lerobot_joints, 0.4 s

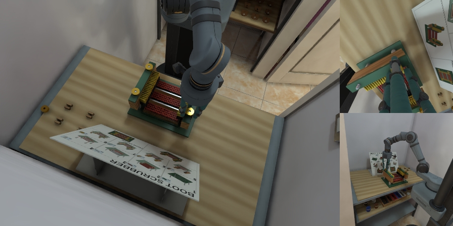R joints 0 -30 28 90 -21 73 -94, 554 190 157, 0 -1 -100, 97 24 0, 37. Torso joints 759. Base. Camera 887 208 838, -40 -11 -91, -37 93 5
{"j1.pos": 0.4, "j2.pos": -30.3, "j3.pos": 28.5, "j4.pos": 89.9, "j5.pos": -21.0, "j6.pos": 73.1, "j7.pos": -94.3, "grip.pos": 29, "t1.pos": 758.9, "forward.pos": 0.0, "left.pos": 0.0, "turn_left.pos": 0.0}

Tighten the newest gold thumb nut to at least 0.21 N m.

{"j1.pos": 4.1, "j2.pos": -35.3, "j3.pos": 29.4, "j4.pos": 88.2, "j5.pos": -21.1, "j6.pos": 73.8, "j7.pos": -142.3, "grip.pos": 28, "t1.pos": 758.9, "forward.pos": 0.0, "left.pos": 0.0, "turn_left.pos": 0.0}
